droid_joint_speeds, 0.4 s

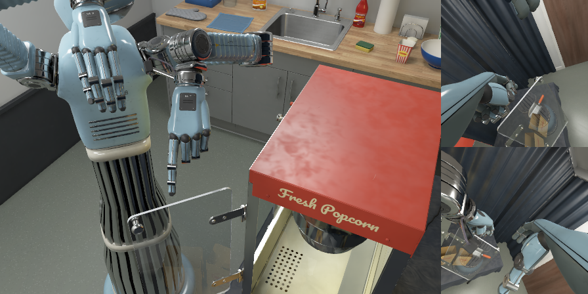R joints 138 52 -78 97 -84 91 -104, 433 22 1641, 0 0 -100, 100 0 0, 108, tips 16 23 126, 25 155 127, 7 155 127, -11 156 122, -28 156 103. L joints 89 70 -52 105 83 -78 43, 535 129 1493, -9 -3 -100, -96 27 8, 0, tips 34 -119 85, 31 -167 127, 6 -62 69, -9 -58 63, -22 -57 57. Torso joints 666. Camera 1165 23 2080, -72 22 -65, 30 95 0

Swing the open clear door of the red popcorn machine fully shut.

[0.00, 0.00, 0.00, 0.00, 0.00, 0.00, 0.00, 0.00, 0.000, 0.000, 0.000, 0.000, 0.000, 0.000, 0.000, 0.000, 0.000, 0.000, 0.000, 0.000, 0.000, 0.000, 0.000, -0.16, -0.16, -0.17, -0.05, -0.13, 0.20, -0.04, 1.00, 0.000, 0.000, 0.000, 0.000, 0.000, 0.000, 0.000, 0.000, 0.000, 0.000, 0.000, 0.000, 0.000, 0.000, 0.000, 0.001]
